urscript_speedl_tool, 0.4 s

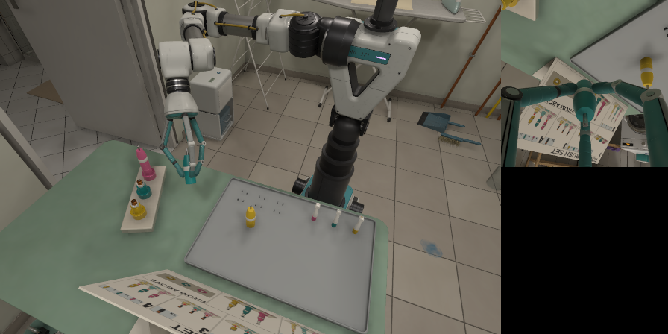R -154 523 482, 12 74 -66, 99 -16 0, 21, tips 0 -17 199, 15 9 199, -13 9 199. Base. Camera 704, 1 72 69, 100 -1 0

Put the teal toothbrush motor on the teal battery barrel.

speedl(in_tool([0.033, -0.213, -0.048, 0.28, 0.51, 0.31]), a=5)
rq_move(246)
set_thumb([0.000, 0.000, 0.000])
set_index([0.000, 0.000, 0.000])
set_middle([0.000, 0.000, 0.000])
set_base([0.000, 0.000, 0.000])
